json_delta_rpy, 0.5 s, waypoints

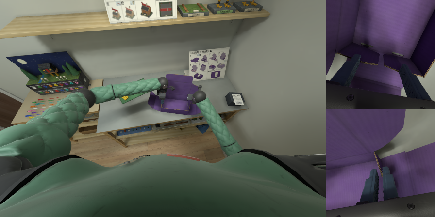R 678 -271 121, 54 -4 -84, -14 -99 -5, 10. L 704 -19 88, 1 0 -100, -99 11 -1, 73. Base. Camera 130 -3 888, 51 -2 -86, -3 -100 0

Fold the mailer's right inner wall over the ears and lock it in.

{"right": {"position": {"x": -43.5, "y": -94.3, "z": 2.7}, "rotation": {"roll": 16.3, "pitch": 5.3, "yaw": 8.4}, "grip": 0.21}, "left": {"position": {"x": -2.0, "y": -1.1, "z": -6.3}, "rotation": {"roll": 0.0, "pitch": 0.3, "yaw": 0.0}}, "base": {"forward": 0.0, "left": 0.1, "turn_left": 0.0}}
